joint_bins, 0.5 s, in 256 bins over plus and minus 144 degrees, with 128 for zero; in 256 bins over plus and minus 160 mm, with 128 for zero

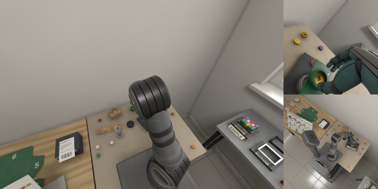R joints -22 21 -25 129 -51 40 130, 397 -115 106, 4 -2 -100, 4 -100 2, 35, tips 13 15 105, 18 64 105, 3 63 106. Torso joints 578. Base. Camera 12 127 749, 62 -27 -74, -40 -92 0

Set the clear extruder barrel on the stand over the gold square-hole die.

128 128 128 128 128 129 127 123 128 128 128 128 128 128 128 128 128 128 128 128 128
